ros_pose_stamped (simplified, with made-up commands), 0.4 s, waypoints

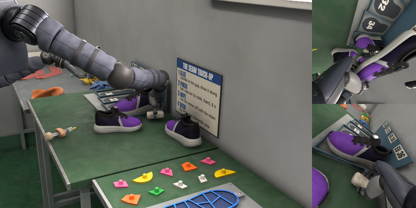R 596 -344 898, 2 -2 -100, 69 72 0, 32, tips 16 23 124, 20 70 126, 4 69 125, -13 69 121, -28 66 109. L 481 -94 1114, 44 -83 35, -8 35 93, 20, tips 15 -28 124, 21 -65 125, 5 -62 125, -12 -57 120, -28 -88 110. Base. Camera -666 -1238 1504, 77 54 -34, 57 -82 0
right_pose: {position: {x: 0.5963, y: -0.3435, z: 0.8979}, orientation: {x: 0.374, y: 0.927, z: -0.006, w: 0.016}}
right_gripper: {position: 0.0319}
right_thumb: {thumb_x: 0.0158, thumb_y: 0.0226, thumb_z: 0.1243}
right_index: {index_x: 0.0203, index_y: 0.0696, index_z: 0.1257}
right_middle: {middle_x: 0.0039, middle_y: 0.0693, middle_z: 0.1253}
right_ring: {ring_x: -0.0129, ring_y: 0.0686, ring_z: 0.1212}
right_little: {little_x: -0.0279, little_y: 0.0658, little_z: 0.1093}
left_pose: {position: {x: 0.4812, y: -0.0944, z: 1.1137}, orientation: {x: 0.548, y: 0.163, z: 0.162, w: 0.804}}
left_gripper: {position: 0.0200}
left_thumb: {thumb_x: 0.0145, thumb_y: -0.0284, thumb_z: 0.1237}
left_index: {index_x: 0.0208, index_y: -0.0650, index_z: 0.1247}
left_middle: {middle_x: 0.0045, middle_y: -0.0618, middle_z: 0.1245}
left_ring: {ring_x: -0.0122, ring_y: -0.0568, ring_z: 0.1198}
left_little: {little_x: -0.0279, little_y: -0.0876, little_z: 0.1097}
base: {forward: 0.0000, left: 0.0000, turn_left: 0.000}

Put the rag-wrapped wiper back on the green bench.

right_pose: {position: {x: 0.5968, y: -0.3419, z: 0.8841}, orientation: {x: 0.377, y: 0.926, z: -0.010, w: 0.020}}
right_gripper: {position: 0.0173}
right_thumb: {thumb_x: 0.0158, thumb_y: 0.0496, thumb_z: 0.1163}
right_index: {index_x: 0.0205, index_y: 0.0532, index_z: 0.1213}
right_middle: {middle_x: 0.0048, middle_y: 0.0605, middle_z: 0.1231}
right_ring: {ring_x: -0.0127, ring_y: 0.0647, ring_z: 0.1202}
right_little: {little_x: -0.0279, little_y: 0.0657, little_z: 0.1093}
left_pose: {position: {x: 0.4807, y: -0.0945, z: 1.1144}, orientation: {x: 0.548, y: 0.161, z: 0.163, w: 0.804}}
left_gripper: {position: 0.0046}
left_thumb: {thumb_x: 0.0127, thumb_y: -0.0546, thumb_z: 0.1145}
left_index: {index_x: 0.0203, index_y: -0.0477, index_z: 0.1188}
left_middle: {middle_x: 0.0052, middle_y: -0.0499, middle_z: 0.1185}
left_ring: {ring_x: -0.0115, ring_y: -0.0543, ring_z: 0.1187}
left_little: {little_x: -0.0278, little_y: -0.0879, little_z: 0.1100}
base: {forward: 0.0001, left: 0.0000, turn_left: 0.000}
